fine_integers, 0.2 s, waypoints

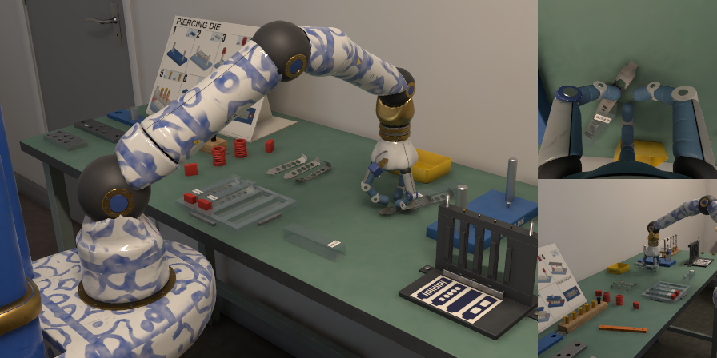R 636 -93 12, 4 2 -100, 26 97 3, 19, tips 0 -19 133, 15 8 132, -14 8 132. Base. Camera -448 -943 663, 61 69 -40, 74 -67 -4
63637,-9291,1234,4046,30742,435,1874,0,-1851,13308,1459,844,13205,-1446,842,13199,0,0,0

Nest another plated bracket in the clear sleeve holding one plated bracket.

63032,-9207,1505,3117,30964,345,2553,0,-2075,13310,1777,1013,13221,-1760,1026,13215,-4,4,-1
